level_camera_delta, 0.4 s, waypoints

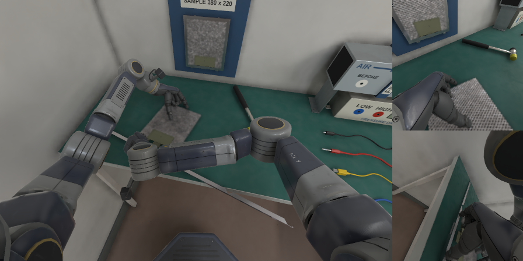R -174 543 318, 23 86 45, -88 -1 48, 62, tips 10 -7 124, 12 97 126, 6 43 74, -10 40 67, -22 39 60. L -72 537 509, 35 82 -45, -56 -20 -81, 62, tips 15 6 124, 15 -100 125, 6 -43 74, -10 -41 66, -21 -39 59. Base. Head 1 53. Camera 562, 0 80 60, 100 0 0

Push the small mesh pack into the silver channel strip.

R502509500499500499478t505518502i503489502m501500496r500500495l501501496 L485501474499502500501t500500500i500499500m500500499r500500500l500500500 B500500500 E501500
